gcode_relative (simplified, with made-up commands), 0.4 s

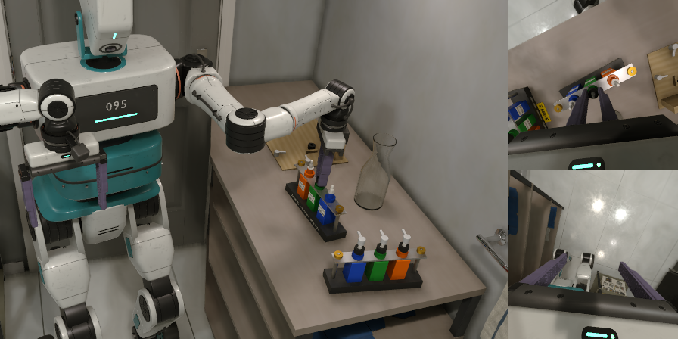R 333 -168 257, 0 0 -100, 0 -100 0, 128. L 298 514 123, -1 0 -100, -91 42 1, 24. Base. Camera 1310 -381 1088, -67 45 -58, 49 87 10

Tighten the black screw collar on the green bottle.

T2 G91 G1 X-0.3 Y-0.2 Z-0.8 A0.1 B0.1 C-11.3 S13.8
